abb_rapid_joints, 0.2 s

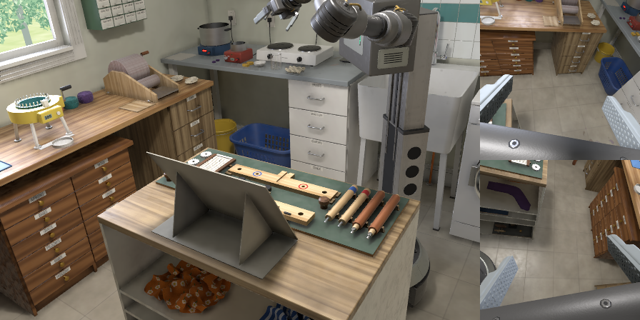R joints 59 114 -36 144 -45 16 -102, 360 -401 425, 63 39 -67, 76 -49 42, 110. L joints 105 39 -60 130 -66 -2 -49, 472 54 531, 43 -73 -53, -87 -49 -3, 110. Torso joints 881. Base. Camera 769 1725 826, -7 -89 -46, -99 12 -8
T_ROB_R: MoveAbsJ [58.8,113.7,-35.8,143.9,-44.9,16.1,-102.3], vmax, fine, tool0;
T_ROB_R: g_MoveTo 110.0;
T_ROB_L: MoveAbsJ [105.5,38.6,-60.1,129.6,-65.7,-1.6,-49.4], vmax, fine, tool0;
T_ROB_L: g_MoveTo 110.0;
Set_torso [880.9];
Set_base [0.0,0.0,0.0];

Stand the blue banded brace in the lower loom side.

T_ROB_R: MoveAbsJ [58.9,113.8,-35.8,143.9,-44.9,16.2,-102.3], vmax, fine, tool0;
T_ROB_L: MoveAbsJ [105.6,38.6,-60.1,129.7,-65.7,-1.5,-49.3], vmax, fine, tool0;
Set_base [54.5,0.0,-0.1];
